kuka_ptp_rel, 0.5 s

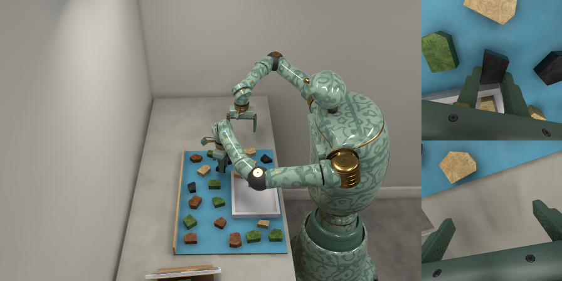R joints 122 56 -108 118 -111 102 -57, 447 -252 106, -1 0 -100, 100 -9 -1, 110. L joints 90 0 -74 70 118 -126 -95, 536 -35 59, 0 0 -100, -43 -90 0, 29. Torso joints 257. Base. Camera 518 1443 1379, 4 -78 -62, -100 -2 -4

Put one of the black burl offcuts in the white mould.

R: PTP_REL {A1 0.01, A2 0.05, A3 0.00, A4 0.03, A5 0.00, A6 0.00, A7 -0.01}
L: PTP_REL {A1 6.38, A2 15.08, A3 -8.68, A4 25.20, A5 8.25, A6 7.13, A7 41.61}
L: GRIP(25.4)
